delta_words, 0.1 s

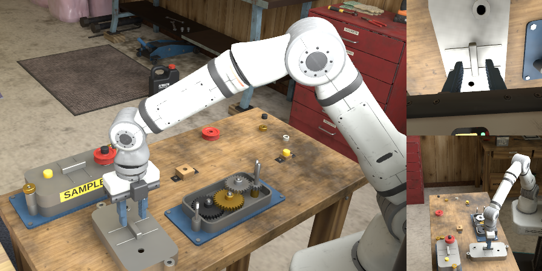R -118 667 753, 0 100 0, 83 0 56, 36. Base. Camera 746, 3 51 86, 100 -6 0

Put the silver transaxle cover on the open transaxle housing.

R down 10 B500500500
